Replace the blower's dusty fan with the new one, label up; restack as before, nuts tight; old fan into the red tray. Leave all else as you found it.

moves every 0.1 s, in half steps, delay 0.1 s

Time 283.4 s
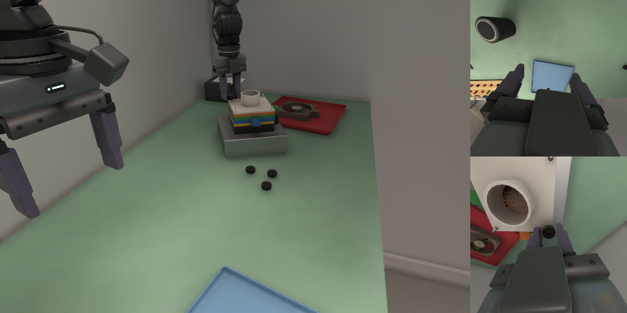C529 R493580484500600500424500435032e550470506 L454550321500600500552500585094e471463253

R500500500500390500500
R502500500500388500500
R498498500500388500500e487472497
R500500500500388500500e491482498
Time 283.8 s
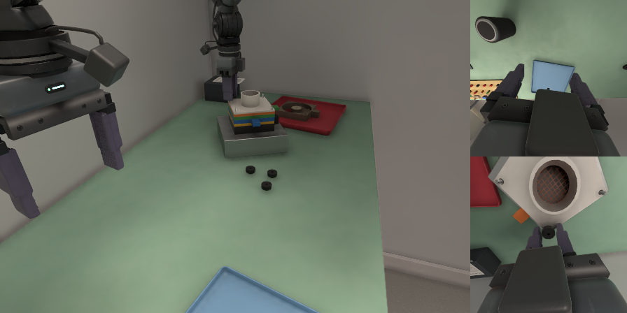C529 R493580484500600500500500400032e548465506 L454550321500600500552500585094e470463253

R500500500500390500500
R502500500500390500500e500502500
R498500500500414500500
R500502500500460500500
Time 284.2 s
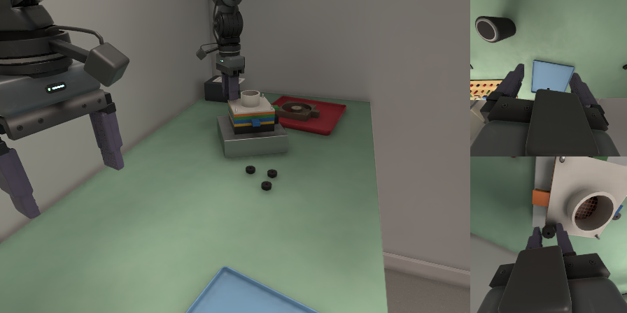C529 R493580484500600500566500424032e547465506 L454550321500600500552500585094e470463253

R500500500500490500500
hold
hold
hold
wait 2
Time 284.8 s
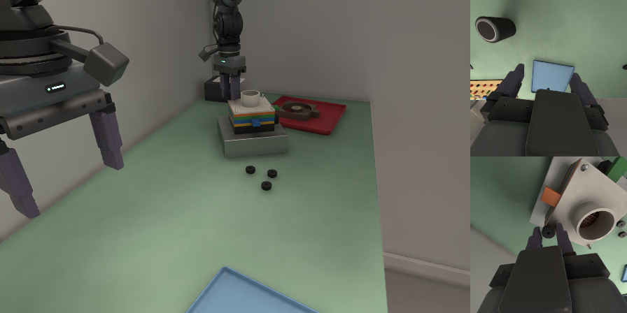C529 R493580484500600500573500431032e547464506 L454550321500600500552500585094e470463253

R500502500
hold
hold
hold
R500500500500500500486
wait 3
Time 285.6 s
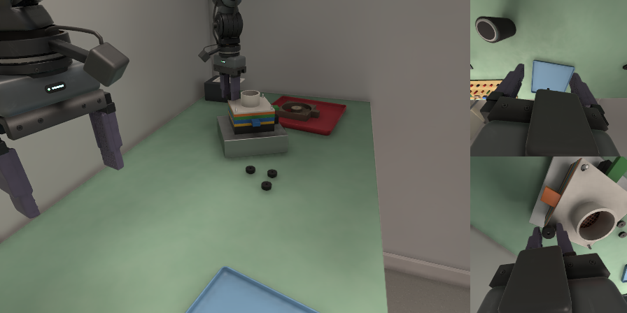C529 R493580484500600500573500431026e547465506 L454550321500600500552500585094e470463253

hold
hold
R500500500500526500500
R500500500500570500490
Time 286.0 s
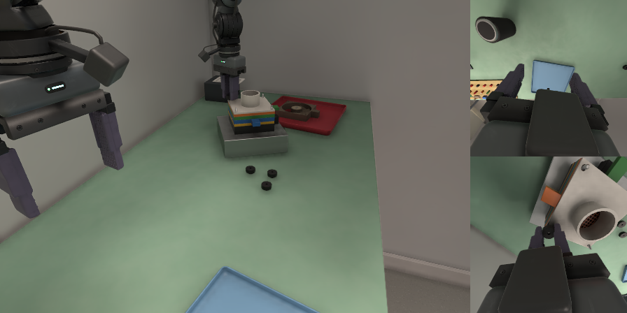C529 R493580484500600500567500426024e547465506 L454550321500600500552500585094e470463253

R500500500500600500500
R500500500500610500500
R502500500500612500500
R502498500500612500500
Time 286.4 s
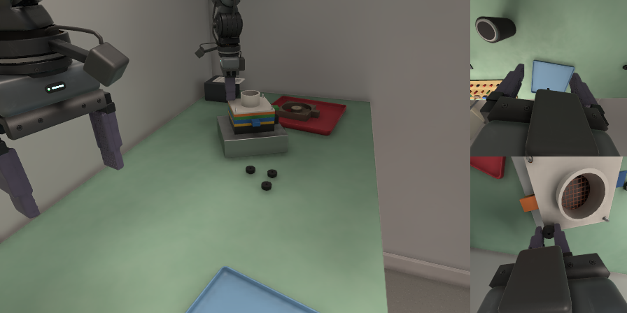C529 R493580484500600500492500400024e551471506 L454550321500600500552500585094e470463253

R501498498500612500500
R501498498500610500500
R500498498500610500500e510518500
R500498498500612500500
